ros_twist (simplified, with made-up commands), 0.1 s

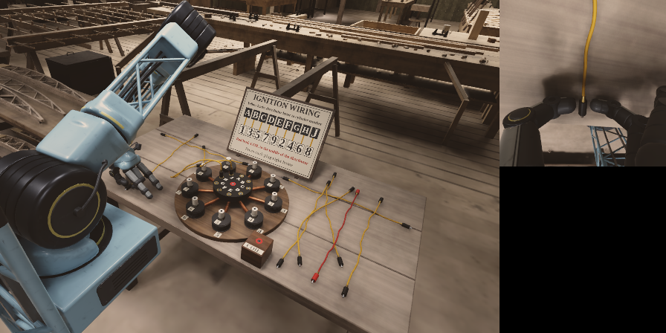R 493 358 864, -1 -8 -100, 7 -99 8, 22, tips 0 -23 157, 30 124 157, 0 22 160, -30 125 157. Base. Camera -124 -454 1621, 75 35 -56, 46 -88 6

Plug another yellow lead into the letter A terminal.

twist: {linear: {x: 0.000, y: 0.000, z: 0.000}, angular: {x: 0.00, y: 0.00, z: 0.00}}
gripper: {position: 0.015}
thumb: {thumb_x: 0.000, thumb_y: 0.010, thumb_z: -0.005}
index: {index_x: 0.000, index_y: 0.000, index_z: 0.000}
middle: {middle_x: 0.000, middle_y: -0.012, middle_z: -0.004}
ring: {ring_x: 0.000, ring_y: 0.000, ring_z: 0.000}
cmd_vel: {linear: {x: 0.000, y: 0.000}, angular: {z: 0.00}}
